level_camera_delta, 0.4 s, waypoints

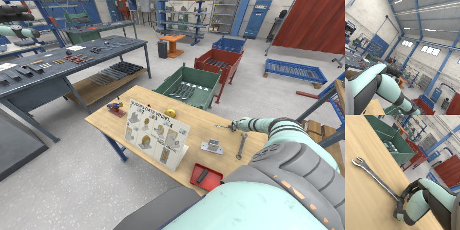R 460 715 538, 0 100 0, 30 0 95, 4, tips 15 26 90, 16 49 91, 5 37 59. L -276 34 279, 76 5 65, 62 23 -75, 81, tips 13 10 103, 18 -89 104, 3 -89 105. Base. Head -29 46. Camera 713, 0 72 69, 100 0 0

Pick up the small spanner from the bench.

R500495500500500500496t501509497i501491496m501500497 L500500500 B500500500 E500499
